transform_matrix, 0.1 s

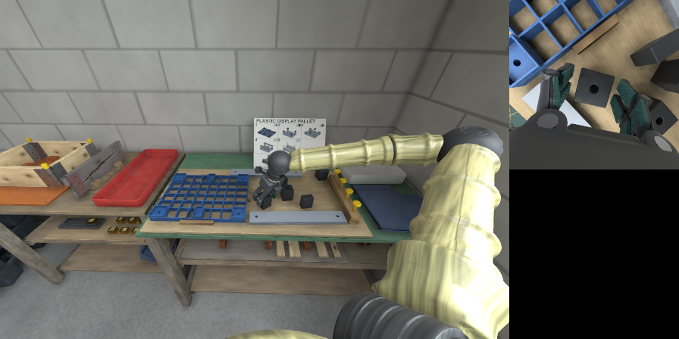R 618 -396 65, 32 2 -95, 7 -100 0, 74. Base. Head -31 35. Camera 126 -47 628, 70 -42 -57, -52 -86 0
matrix: 0.944 0.069 0.322 0.618 0.064 -0.998 0.024 -0.396 0.323 -0.002 -0.946 0.065; gripper: 0.074
base: 0.000 0.000 0.000
head: -0.542 0.604

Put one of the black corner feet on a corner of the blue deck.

matrix: 0.944 0.069 0.323 0.618 0.065 -0.998 0.024 -0.396 0.324 -0.001 -0.946 0.054
head: -0.540 0.605
